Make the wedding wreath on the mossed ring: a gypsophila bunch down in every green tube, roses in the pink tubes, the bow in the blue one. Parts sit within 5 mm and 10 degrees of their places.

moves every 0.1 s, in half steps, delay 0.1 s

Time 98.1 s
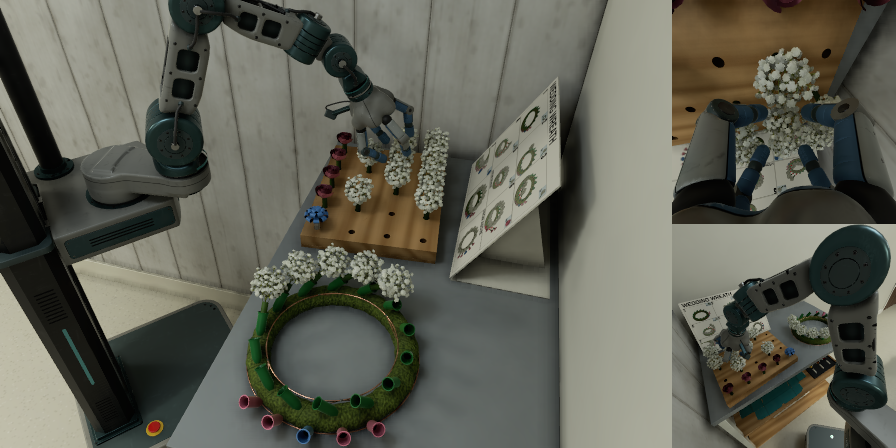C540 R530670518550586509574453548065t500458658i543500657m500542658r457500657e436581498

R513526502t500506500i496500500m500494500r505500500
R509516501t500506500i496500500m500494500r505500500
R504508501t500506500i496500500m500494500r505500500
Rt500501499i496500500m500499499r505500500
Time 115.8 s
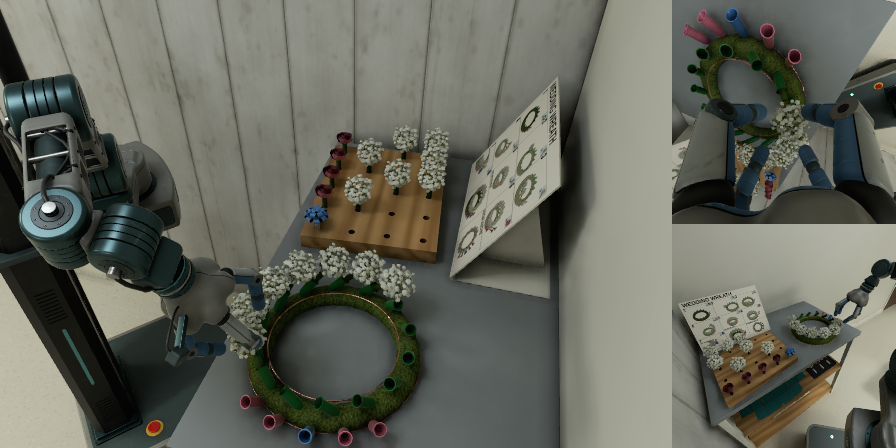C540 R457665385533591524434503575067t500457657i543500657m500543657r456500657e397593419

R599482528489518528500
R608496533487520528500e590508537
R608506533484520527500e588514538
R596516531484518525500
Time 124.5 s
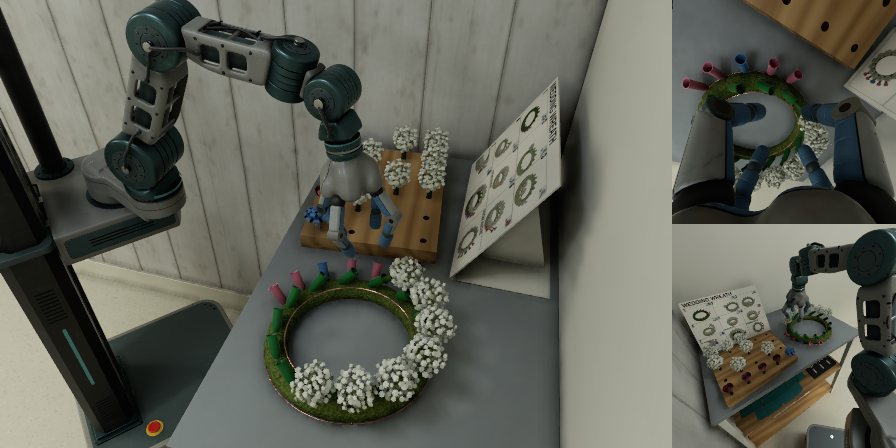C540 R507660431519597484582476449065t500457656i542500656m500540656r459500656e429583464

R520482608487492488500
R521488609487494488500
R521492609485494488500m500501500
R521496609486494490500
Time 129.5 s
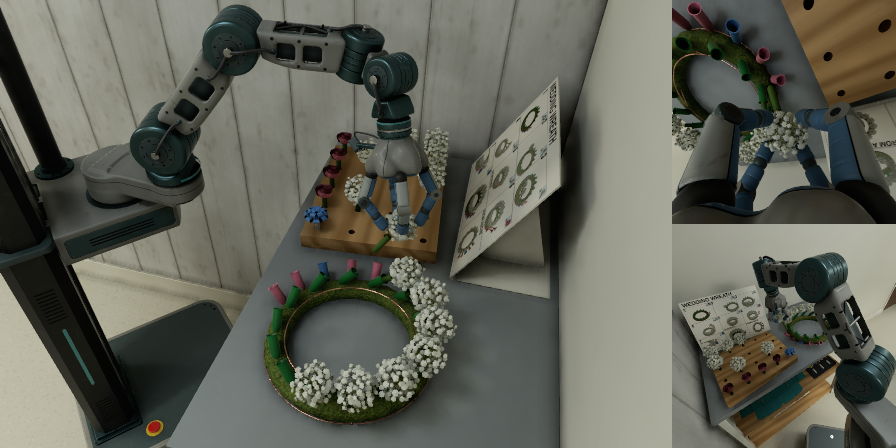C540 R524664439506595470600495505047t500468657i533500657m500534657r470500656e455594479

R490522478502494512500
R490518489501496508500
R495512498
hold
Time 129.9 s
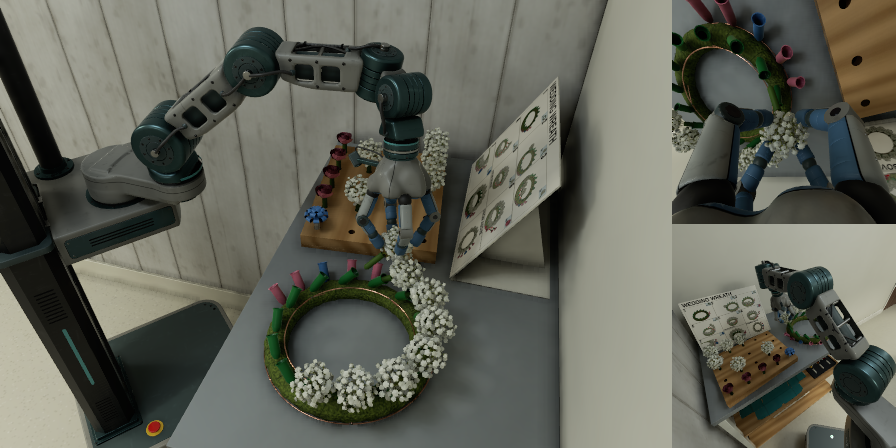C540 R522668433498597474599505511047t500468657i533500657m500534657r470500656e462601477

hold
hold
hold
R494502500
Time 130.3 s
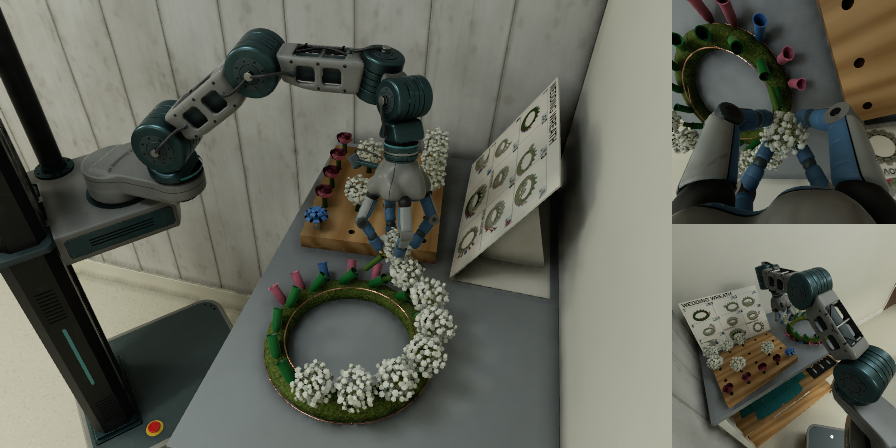C540 R522669433497596474599506511047t500468657i533500657m500534657r470500656e462601476

R487504500498500501500
R487506500
R490506502
R491506499
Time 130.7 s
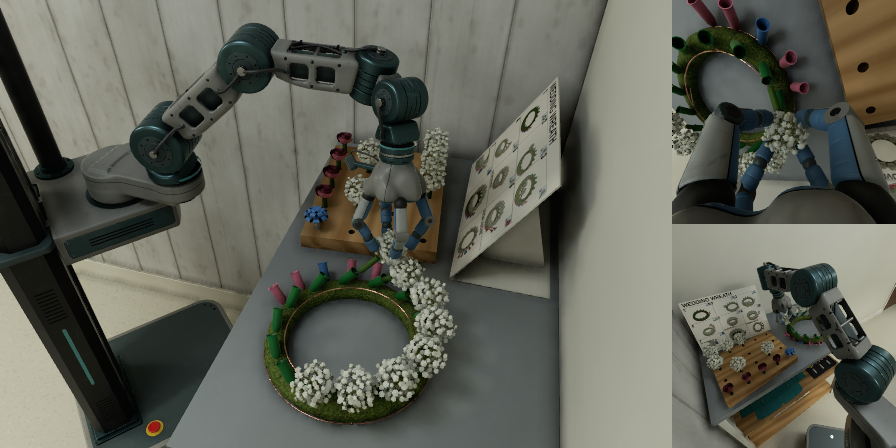C540 R520670433497596473599506511047t500468657i533500657m500534657r470500656e460599476

R491506499
R492508501
R492508501
R489508498e487494488
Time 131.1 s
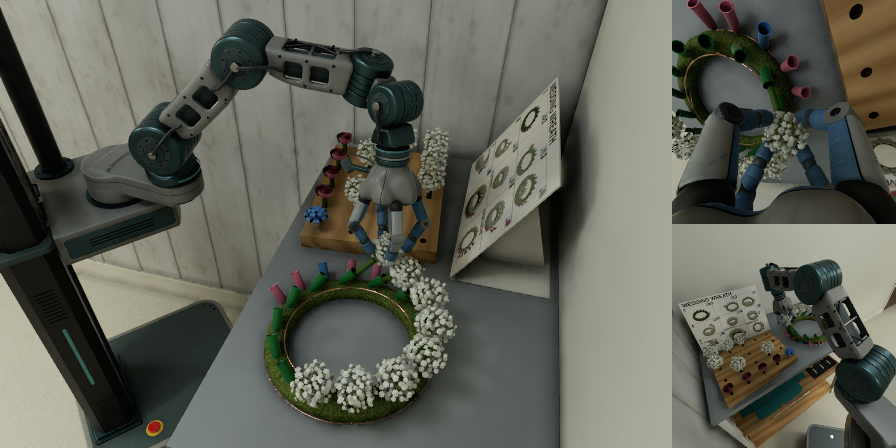C540 R519671433497596473599506511047t500468657i533500657m500534657r470500656e457597475

R489510498
R484516497
R482520498
R482520498500498500500
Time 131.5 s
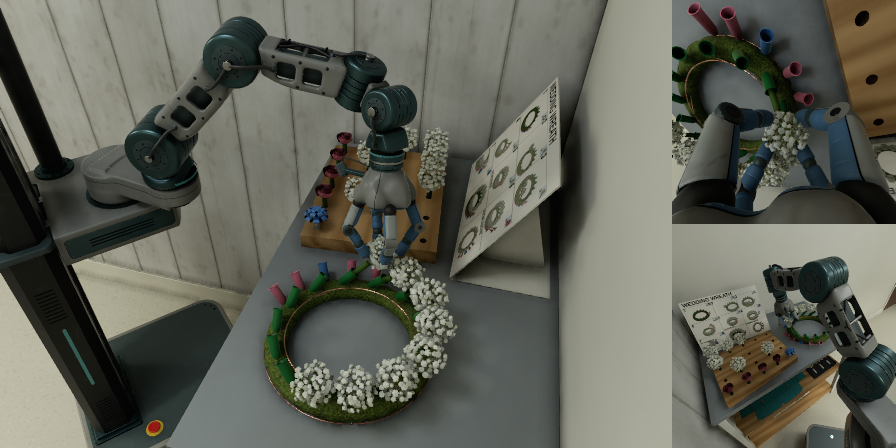C540 R516673433497596473599506511047t500468657i533500657m500534657r470500656e455595474

R485516499
hold
hold
hold
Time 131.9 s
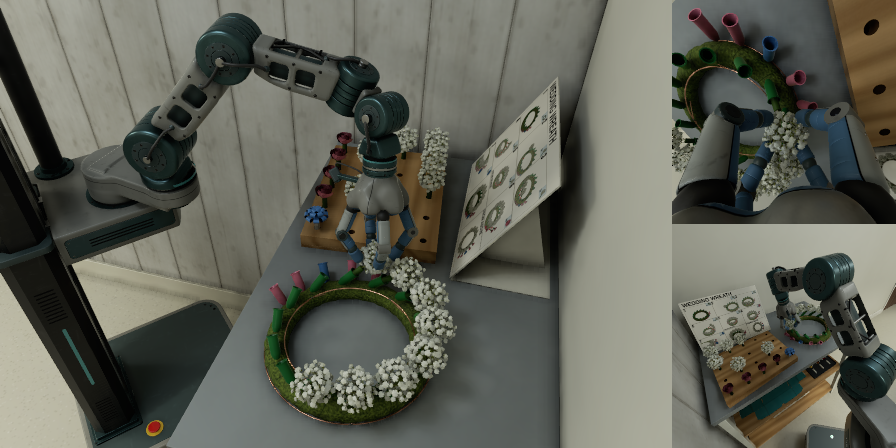C540 R513676433497596473599507512047t500468657i533500657m500534657r470500656e452593473

Rt500507498i488500496m499489497r510500497
R499500498t500499500i499500500m500501500r501500500
R500498500t500498500i502500500m500502500r498500500
R500496500t500496500i504500500m500504500r496500500
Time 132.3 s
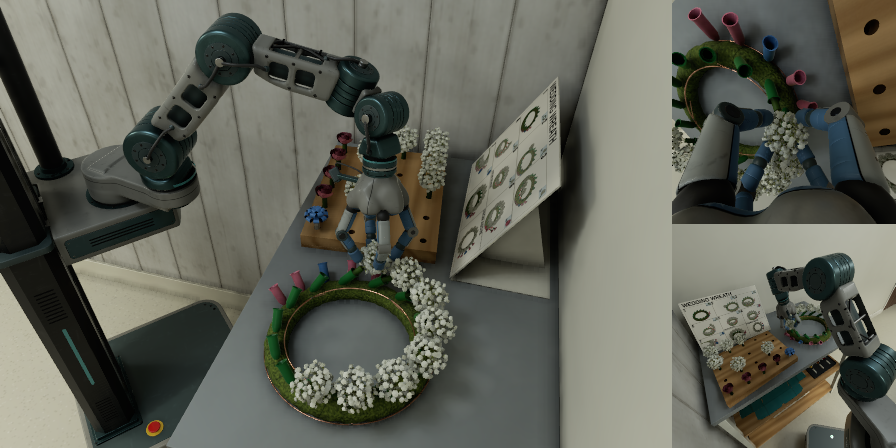C540 R513676433497596473599506512050t500467657i534500657m500536657r469500657e452593473

R501492502t500489500i510500500m500510500r488500500
R501484504t500485500i514500500m500512500r486500500
R502468510t500490500i510500500m500507500
R504454518i504500500m500503500r494500500
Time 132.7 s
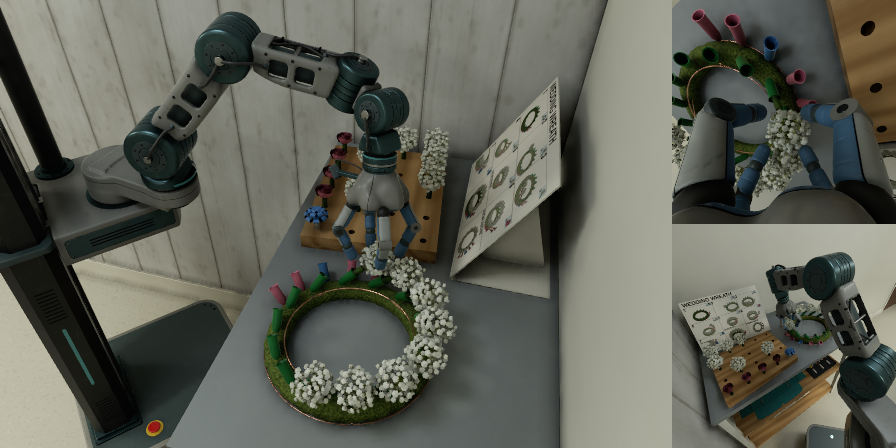C540 R513674433497596473599506512072t500454657i545500658m500546657r457500657e452593473

R512452538502492495500
R522458560505486490500t500501501
R530470581505480485500
R539480594506478483500
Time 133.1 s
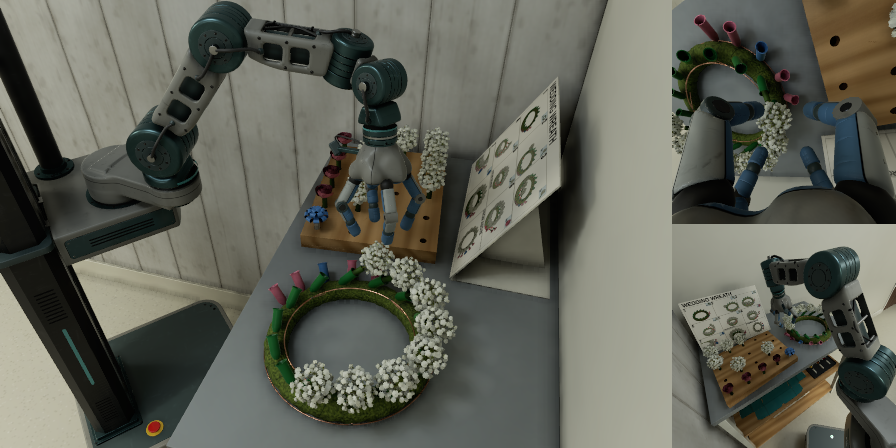C540 R516664443504597475598501518075t500453657i547500657m500547657r453500657e449590477

R543490601506476481500
R543494599504478482500
R543496599504478482500
R545500601504478482500
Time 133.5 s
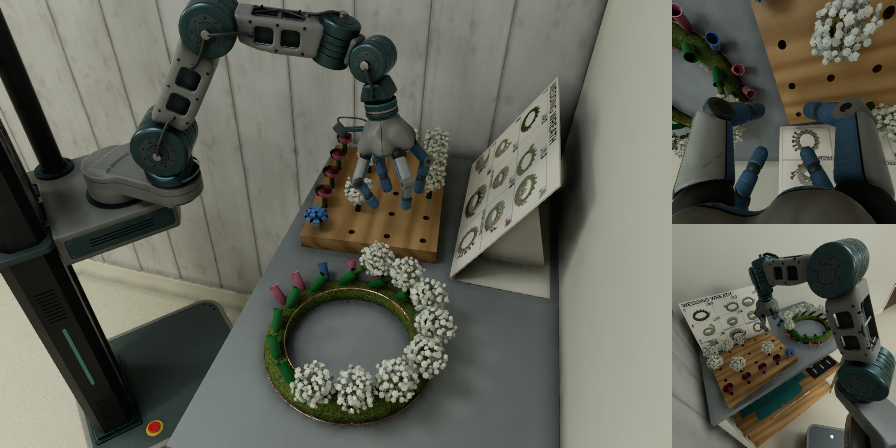C540 R524662461518596479594489532074t500453658i547500657m500547657r453500657e444586483

R545502601503478480500
R545506599503478480500
R542510591501478480500e501502519
R538514580499478481500
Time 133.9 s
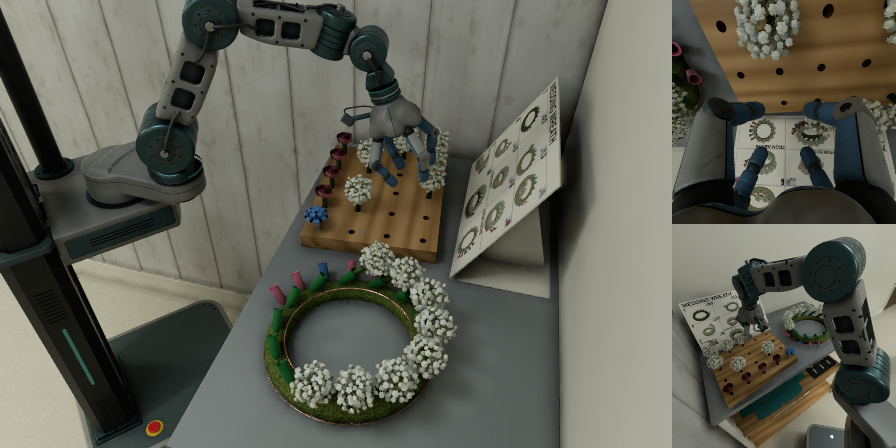C540 R535663485536592486584475548074t500453658i547500657m500547657r453500657e443585490

R530516559500480483500
R524518542501484485500
R516520522500490489500
R510520509500494494500
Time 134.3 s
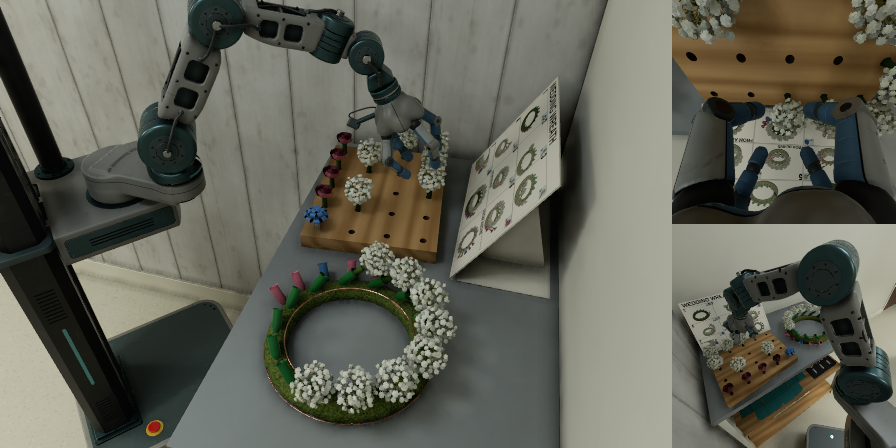C540 R541666496546588491575467557074t500453658i547500657m500547657r453500657e444585493

R505512502
hold
R499500498
hold
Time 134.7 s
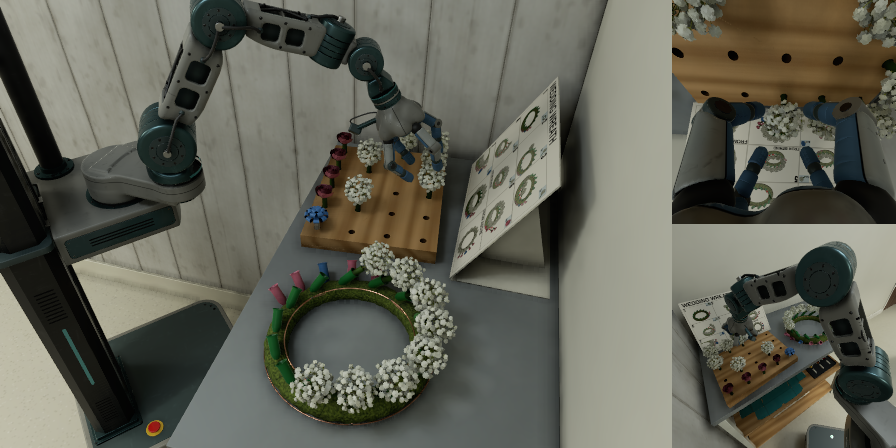C540 R543668497549587492572465559074t500453658i547500657m500547657r453500657e445586493

hold
R508514499t500506500i495500500m500496500r504500501
R518528496
R522534496t500506499i495500500m500496500r504500500
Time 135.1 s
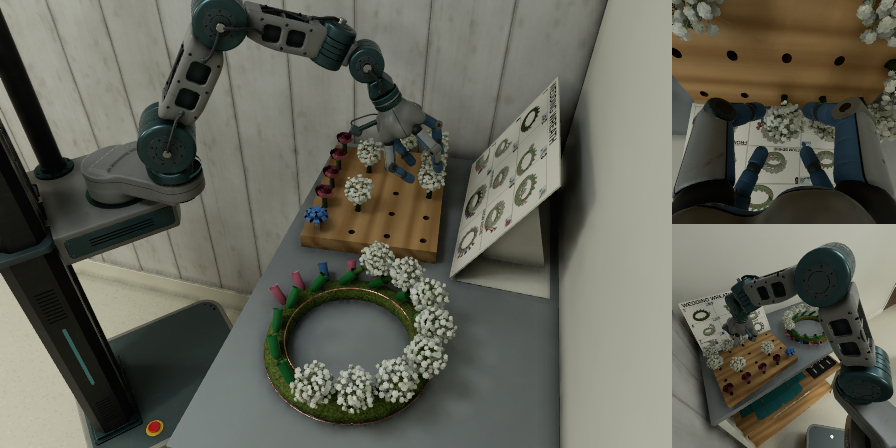C540 R544670497549587492572465559070t500456658i545500657m500545657r455500657e445586493

R520532497t500506500i495500500m500496500r505500500
R515524499t500505500i495500500m500496500r505500500
R510516498t500505500i495500500m500496500r505500500
R504508499t500505500i495500500m500496500r505500500
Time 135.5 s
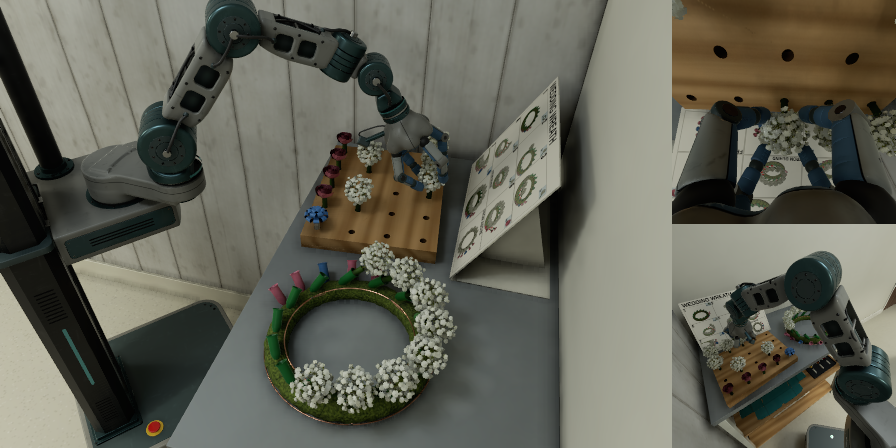C540 R548676497549587492572465559058t500463658i539500657m500541657r460500657e450590493

Rt500505500i495500500m500496500r505500500
Rt500505500i495500500m500496500r505500500
Rt500501500i495500500m500501500r505500500
Rt500501500i499500500m500499500r501500500
R500498500t500507497i491500497m500490497r509500497
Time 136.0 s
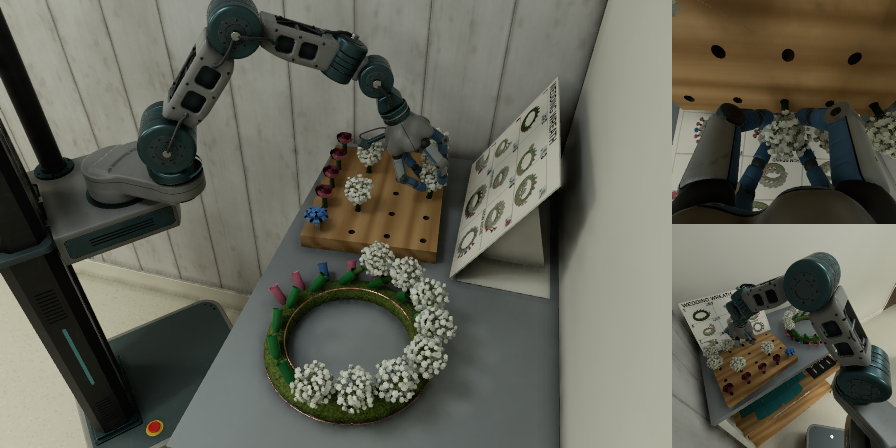C540 R548677496549587492572465559052t500468658i534500658m500539658r466500658e451590493

R500490500t500513495i482500493m500481494r517500493
R500478500t500516493i476500490m500475491r523500490
R500460500i477500490
R497448497m500477491
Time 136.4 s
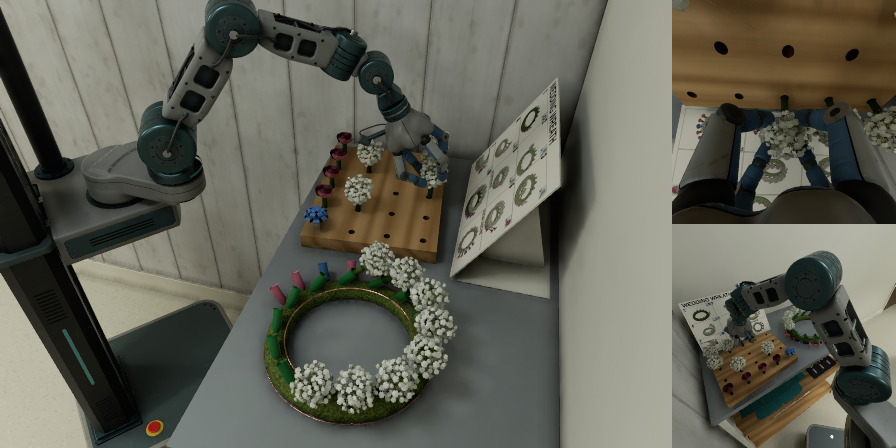C540 R548674496549587492572465559047t500470657i533500657m500536657r467500657e450590493

R483446476495502508500
R465454451487504517500
R450470429481506524500
R440484418480508527500
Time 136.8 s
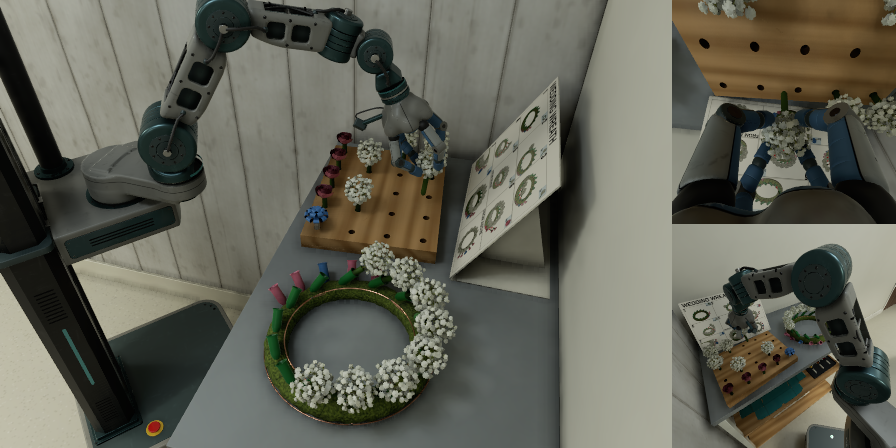C540 R544665491544589488575471560047t500470657i532500657m500536657r468500657e447587493

R435494411481508528500
R434496407481508528500
R434500407481508528500
R433504410481508528500
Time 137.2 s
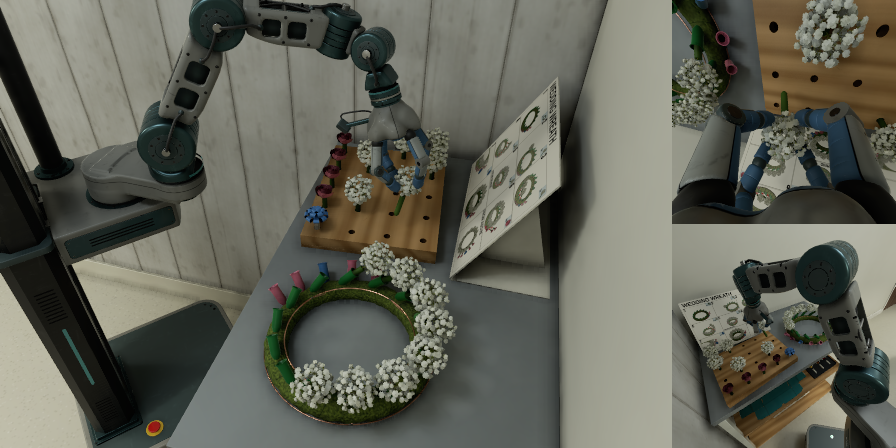C540 R529662470524593472581497558047t500470657i532500657m500536657r468500657e445586491

R434508411481508530500
R434510411481508530500
R437514416481508528500
R443518425482508528500
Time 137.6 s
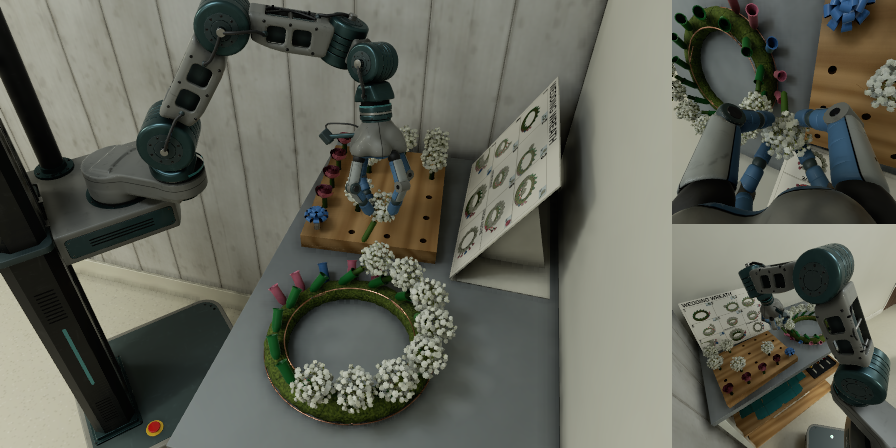C540 R515664452504591460582520553047t500470657i532500657m500536657r468500657e448587489

R453520442486508524500
R466520459487506522500
R476520475490504514500
R484518487493504509500
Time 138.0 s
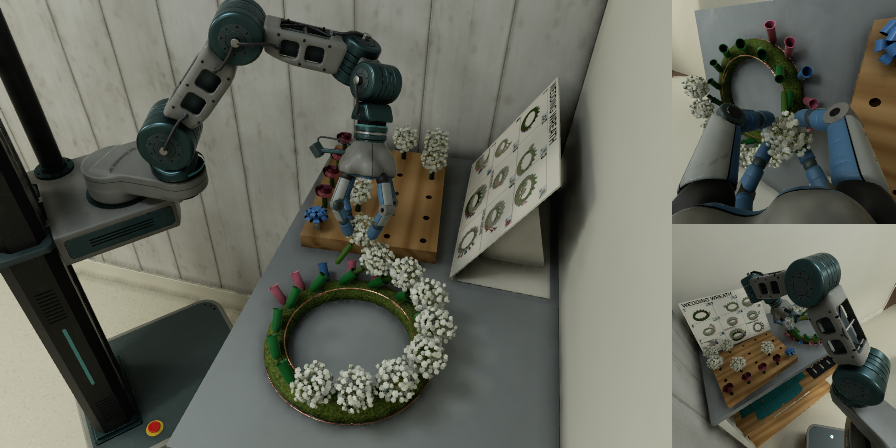C540 R506667441488587452580538547047t500470657i532500657m500536657r468500657e454591489

R491510493
hold
hold
hold
R494504496
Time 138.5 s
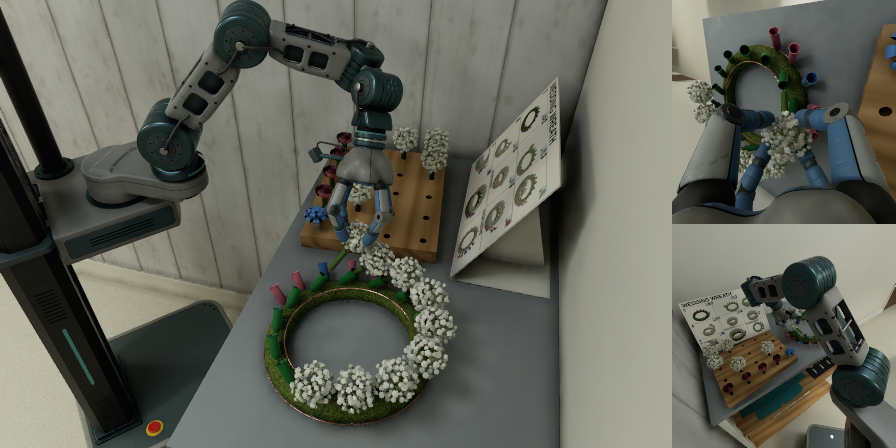C540 R505669439485585450580541545047t500470657i532500657m500536657r468500657e456593489

R489506493502500499500
R486508490503500497500
R486510492e480490482
R485514493
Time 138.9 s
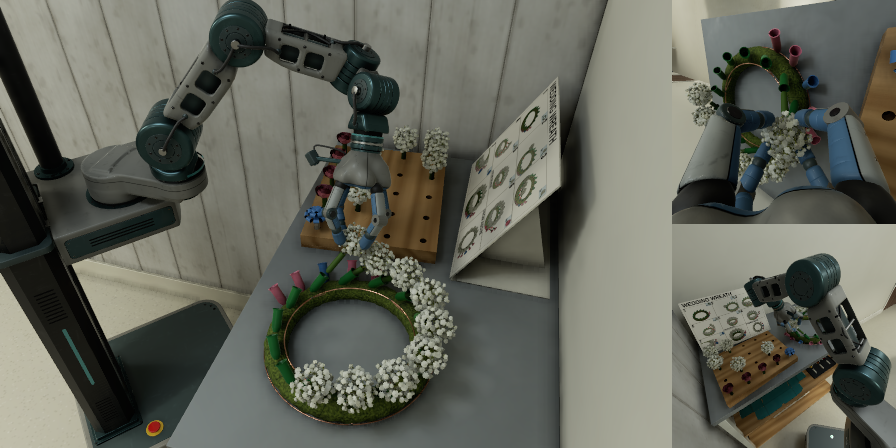C540 R503670438485586450580540545047t500470657i532500657m500536657r468500657e454591487

R485516493
R485516493t500513495i478501490r522501491
R482518492
R484518491
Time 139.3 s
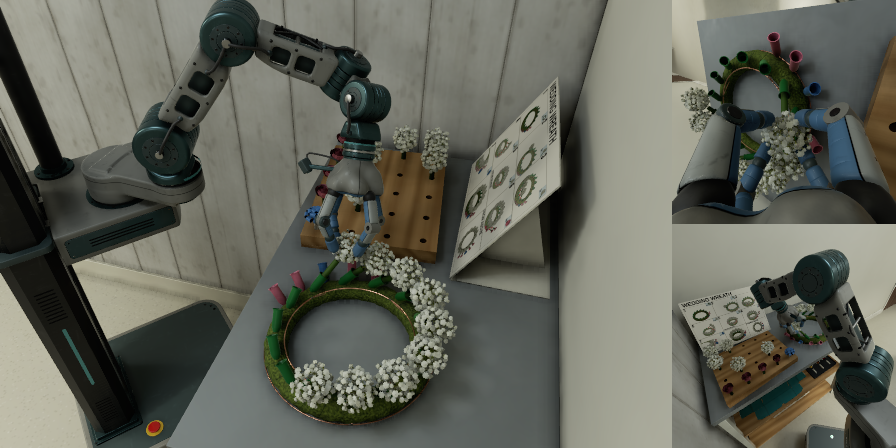C540 R500673437486586451580539545047t500470657i532500657m500536657r468500657e451590484

R486516492
R492508496
hold
hold
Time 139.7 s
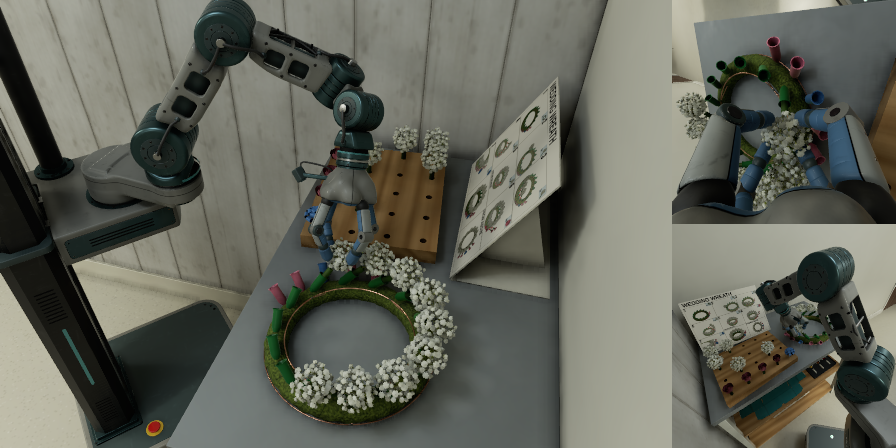C540 R497677435486586451580539545047t500470657i532500657m500536657r468500657e449589483

Rt500507498i488500496m500488496r511500496
R500498500t500501500i500500499m500501500r500500501
R501496502t500498500i502500500m500502500r498500500
R501496502t500496500i504500500m500504500r496500500
R502492506t500488500i510500500m500510500r490500499
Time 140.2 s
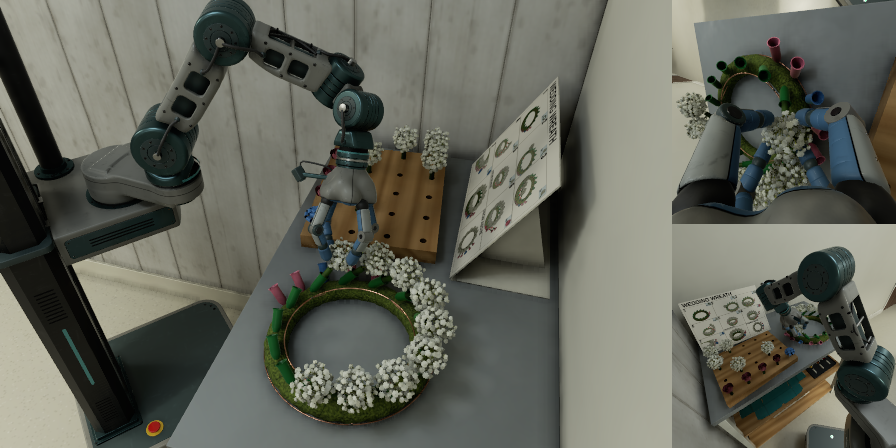C540 R497676435486586451580539545051t500469657i534500657m500538657r466500658e449589483

R502484510t500484500i513500500m500513500r486500500
R504470518t500488500i510500500m500507500r490500500
R510458528t500495500i505500500m500501500r495500500
R522454547503500497500
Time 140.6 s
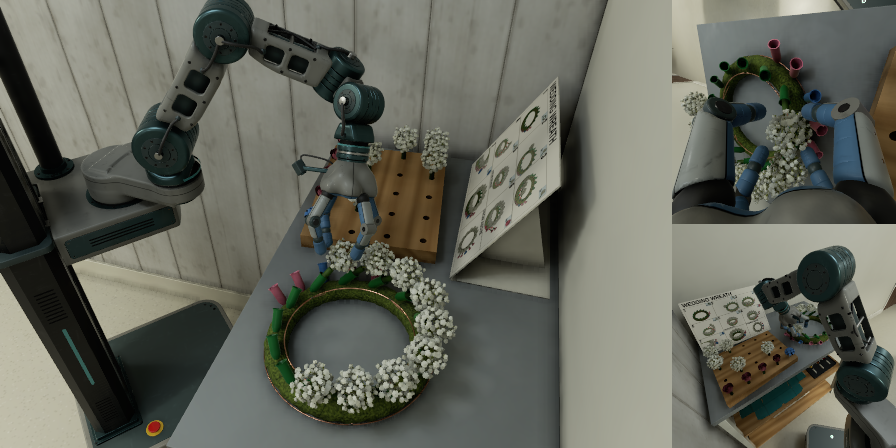C540 R497673437486586451580539545076t500454657i546500657m500549657r454500657e448588485

R533458567508498493500
R543466582510498488500
R551474592512496487500
R555482597512496487500
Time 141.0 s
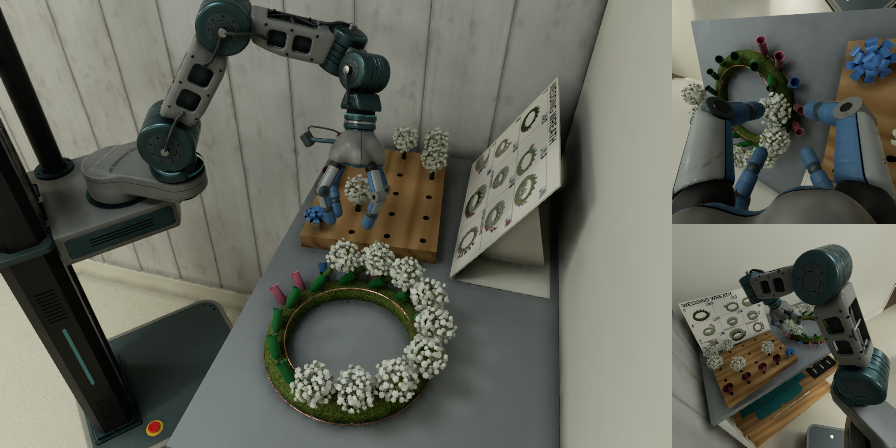C540 R504664450491589455582532548075t500453657i547500657m500547657r453500657e448587491

R555486597512496487500
R555490597512496487500
R555492597514496486500
R557494596514496486500
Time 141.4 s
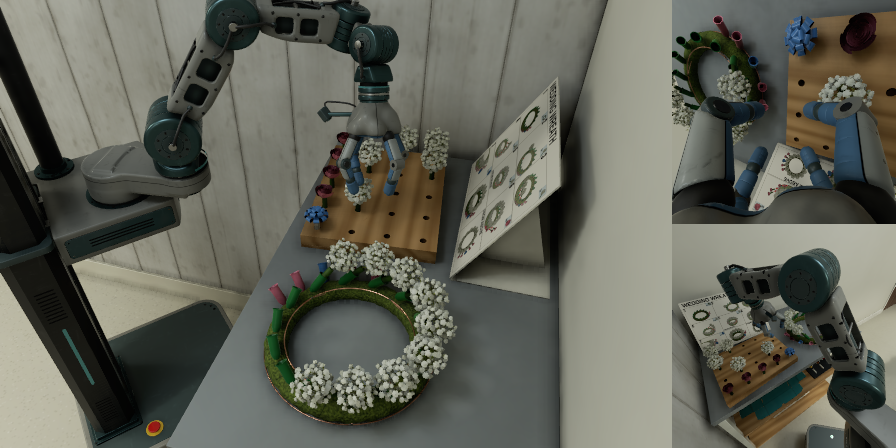C540 R515661471501593463583520552075t500453657i547500657m500547657r453500657e450588499

R557496596512498487500
R557496598512498485500
R557498598512496487500
R556500595512496487500e523528528
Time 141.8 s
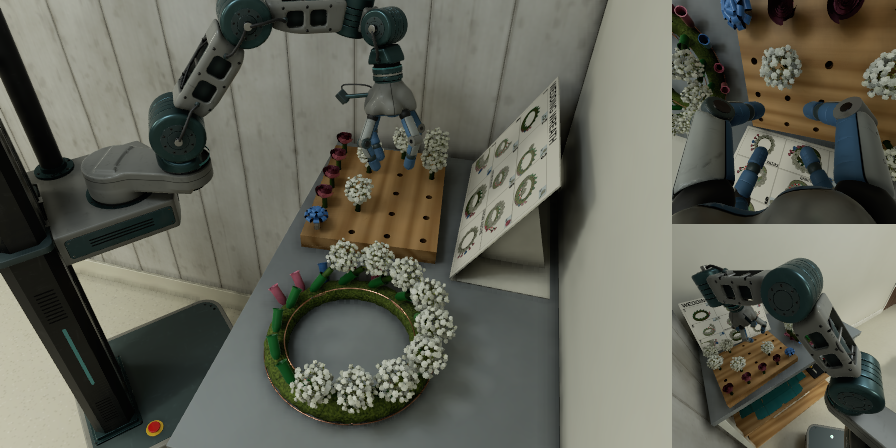C540 R527660492510595471583508555075t500453657i547500657m500547657r453500657e454592507

R558502594514496486500
R558504596513496484500
R558506594513496484500
R556510590513496484500
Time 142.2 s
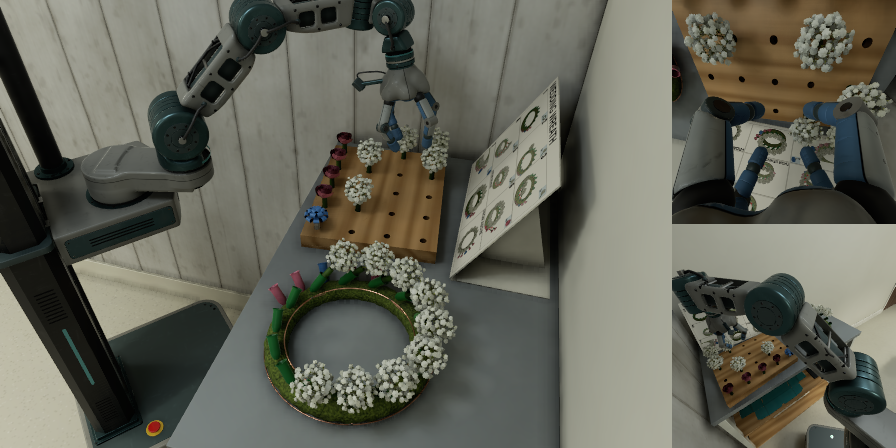C540 R539661512520596480582495557075t500453657i547500657m500547657r453500657e459598514

R552514579514496486500
R543516565514496486500
R536520551512496487500
R525520527509496490500
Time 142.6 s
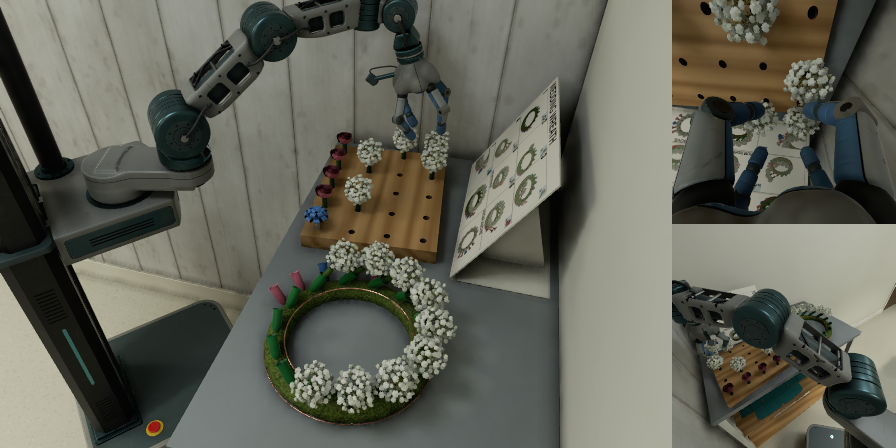C540 R549664530529595489579483558075t500453657i547500657m500547657r453500657e463604519

R515518512506498493500
R505512502
R502504499
hold
